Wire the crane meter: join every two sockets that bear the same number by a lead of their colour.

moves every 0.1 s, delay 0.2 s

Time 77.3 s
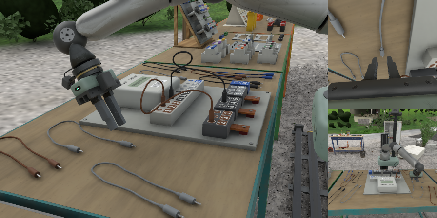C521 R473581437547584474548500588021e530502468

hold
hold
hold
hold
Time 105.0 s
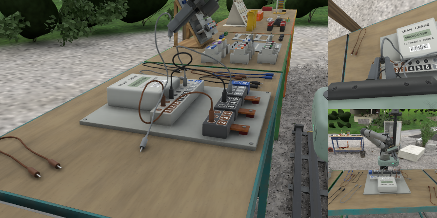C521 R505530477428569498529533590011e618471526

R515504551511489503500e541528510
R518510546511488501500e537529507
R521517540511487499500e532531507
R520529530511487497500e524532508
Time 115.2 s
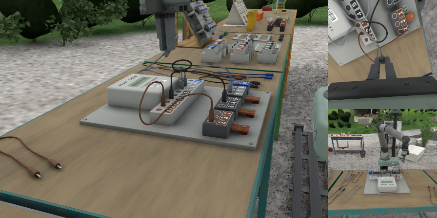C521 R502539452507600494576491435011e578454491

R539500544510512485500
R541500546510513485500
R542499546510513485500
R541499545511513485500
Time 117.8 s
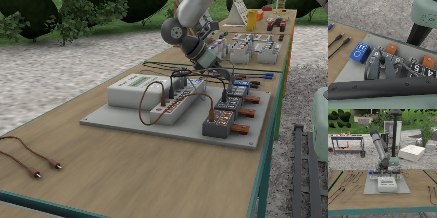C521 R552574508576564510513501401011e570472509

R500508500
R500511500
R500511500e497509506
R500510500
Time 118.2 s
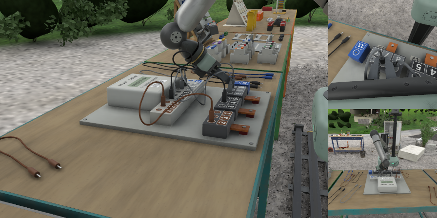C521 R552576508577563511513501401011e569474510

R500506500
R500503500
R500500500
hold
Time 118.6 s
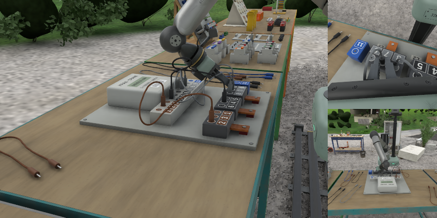C521 R552578508577563511513501401011e568476511

hold
hold
R500500500500500500510
hold
hold
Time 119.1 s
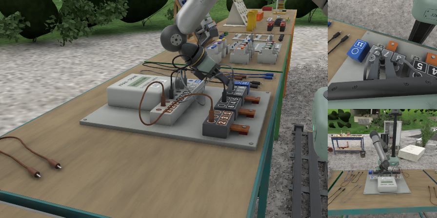C521 R552578508576564511513501401011e568475511

hold
R499499500
R497497500
R495493499
R491484499500500501500
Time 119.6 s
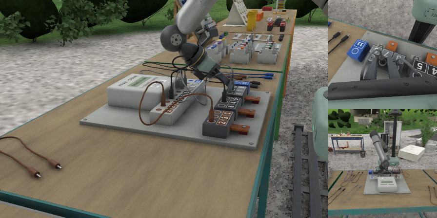C521 R552578508576564511513501401021e568475511

R488473499
R489460499501499502500
R489451499503499505500
R487448498506498510500
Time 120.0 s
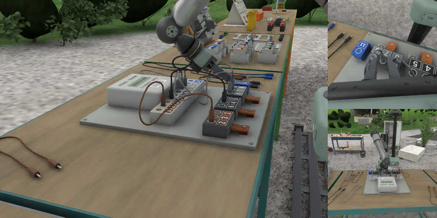C521 R548572508576564511513501401021e569471508

R484450496509496515500e529461470
R478460491511493521500e530464466
R470472485513491526500
R460486477513488529500
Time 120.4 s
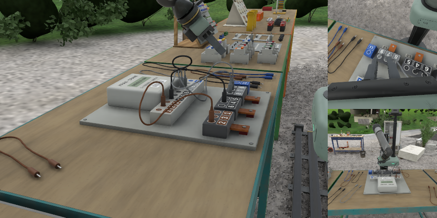C521 R543551507567572517516509402021e580456497

R452497470513484531500
R448505466512481532500
R446509463511478531500
R446510461508475529500
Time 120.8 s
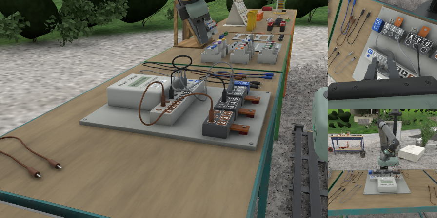C521 R525541496522587543523538410021e590444480

R447509461506473526500e493500490
R450508460504470523500e488503498
R451509459503468519500e483507504
R453510458502467515500e479512511
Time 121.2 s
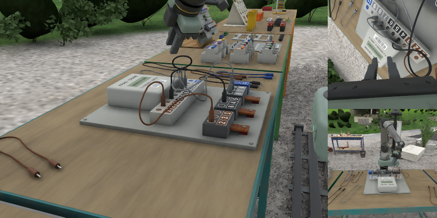C521 R502544479467579552531561427021e589442472

R454510456501465511500e476517519
R455511455501463507500
R455511455502462504500
R456512455503462499500
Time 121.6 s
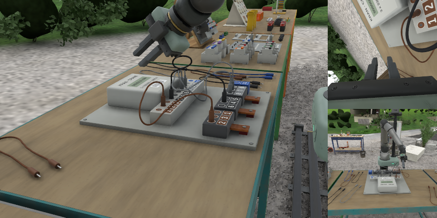C521 R482548460429566526547572448021e580446476

R460513458504464496500
R469512467504472495500
R478510477503480494500
R482506481503484494500
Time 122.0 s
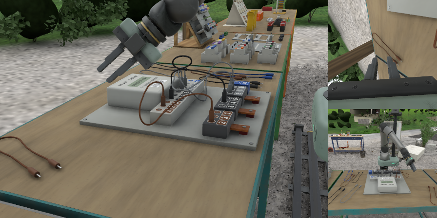C521 R466552442425565491565573479021e568456481

R481505481504484495500
R480505479505483493500e480508453
R480508478506483490500e477516459
R478513476509482488500
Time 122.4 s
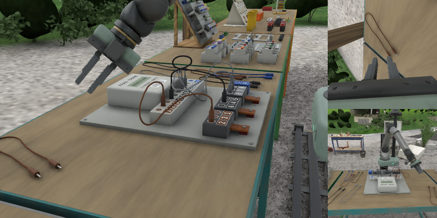C521 R455556429438573472574567508021e560456462

R475518474513479485500
R477524475515479483500
R482529481517482483500
R488532488518484484500
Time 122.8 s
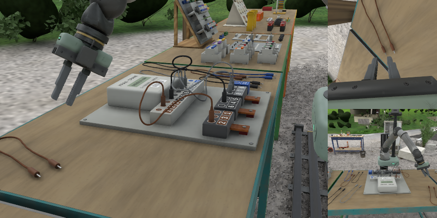C521 R445561419462587468578549539021e547468443

R493535494518486485500
R497533498516489487500
R500524500511493491500
R501513501506496496500
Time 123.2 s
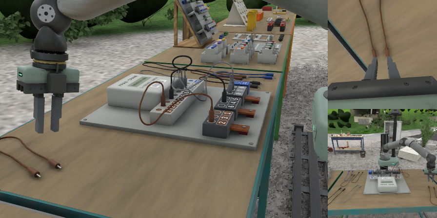C521 R440574413488598485573519565021e532497431

R500504501503498499500
hold
hold
hold
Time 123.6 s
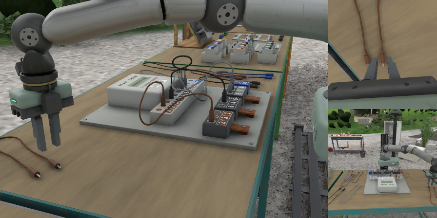C521 R440583413500600500567500574021e528514429

R500500500
hold
R501505499
R502511498500501500500
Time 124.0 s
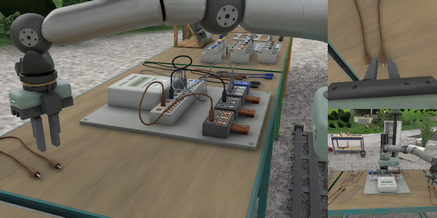C521 R440583413500600500567500574021e528514429

R503517497
R504522496499501500500
R503518497
R501511499
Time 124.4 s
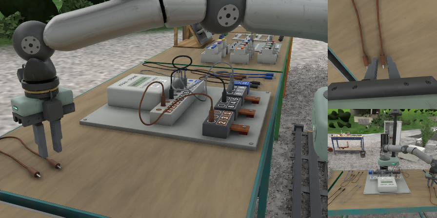C521 R440586412500600500568500573021e529514428

R500505500
R500502500500500500478
hold
hold
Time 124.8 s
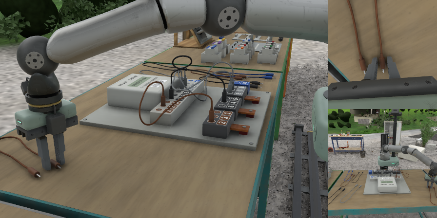C521 R441593411500600499569500573021e528515428

hold
hold
R503498501
R508495502
R517493503500497500500
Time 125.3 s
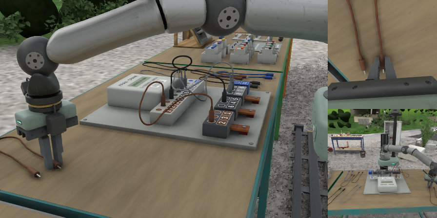C521 R442593411500600499569500573011e529515428

R527493505500493500500
R539494507500487500500
R548497508500481500500
R553499509501479499500
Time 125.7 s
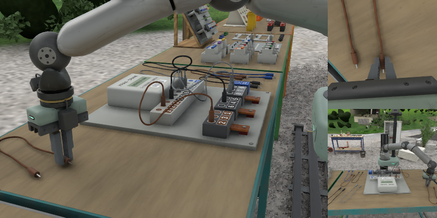C521 R449591413500600499565501576011e533500426

R554500510501478499500
R553501510500479499500
R550502510500481499500
R540504508501486499500
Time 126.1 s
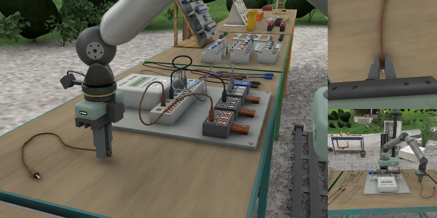C521 R468590417499600500542501591011e543478428

R529506505500492499500
R519507503500496499500
R511506502
R505503501
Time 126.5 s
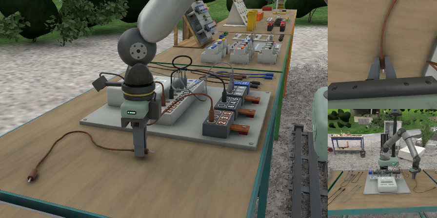C521 R488591421500600500517500599011e550467432

R501501501500500500510
R500500500
hold
R499497500500500498500
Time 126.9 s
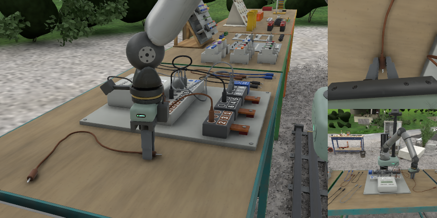C521 R491593422500600500516500599021e551467432

R498493500499500496500
R495490501498501489500
R492486502497501480500
R489484502495500474500
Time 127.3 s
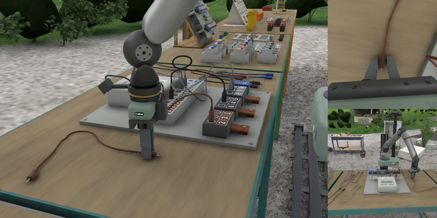C521 R491592422502600500516500599021e551467433

R488483502494500471500
R490486502495500475500
R493490502497499482500
R497494501498500490500
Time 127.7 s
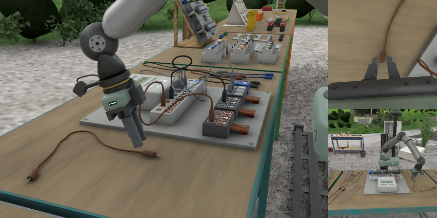C521 R487585422533594495516500599021e539481438

R499499500499500496500
hold
hold
R503503499499502496500
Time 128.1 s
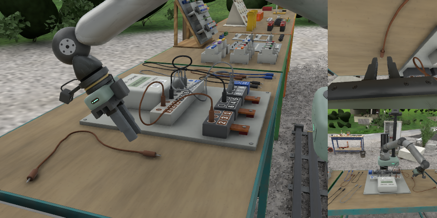C521 R485581423554584491516500599021e533492439

R506506499498505492500
R510512499496509487500
R513515498495511483500
R511516498495510484500
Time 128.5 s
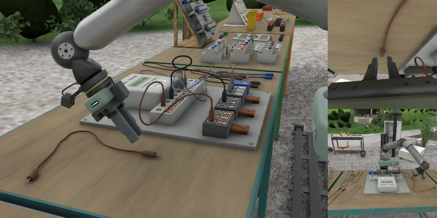C521 R486583423559580488519500598021e532495440

R509515498497507489500
R505511499498504494500
R501507499
R500503500
